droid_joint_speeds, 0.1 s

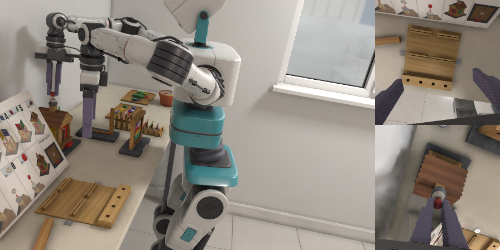R joints 104 7 -100 49 -65 86 127, 587 -28 226, -1 20 -98, -100 -6 0, 15. L joints 139 60 -125 116 -66 89 -123, 380 290 254, 0 0 -100, 14 -99 -1, 128. Torso joints 367. Base. Camera 174 1256 675, -8 -93 -37, -99 2 15

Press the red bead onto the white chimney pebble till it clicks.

[-0.02, 0.04, -0.01, 0.07, -0.01, -0.03, 0.02, 1.00, 0.00, 0.00, 0.00, 0.00, 0.00, 0.00, 0.00, 0.00, 0.000, 0.000, 0.000, 0.00]
